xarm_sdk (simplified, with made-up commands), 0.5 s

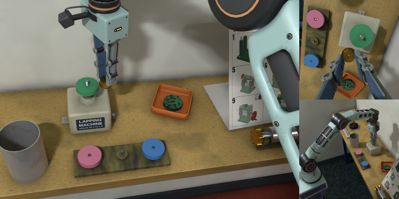R 654 92 181, 0 -1 -100, 96 28 0, 26. Base. Camera 79 267 697, 63 -33 -71, -39 -92 8
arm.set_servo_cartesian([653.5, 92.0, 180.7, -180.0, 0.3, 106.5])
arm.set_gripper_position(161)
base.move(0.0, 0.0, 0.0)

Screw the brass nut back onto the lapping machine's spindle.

arm.set_servo_cartesian([679.8, 130.7, 183.0, -180.0, 0.0, 121.1])
arm.set_gripper_position(90)
base.move(0.1, 0.0, 0.0)
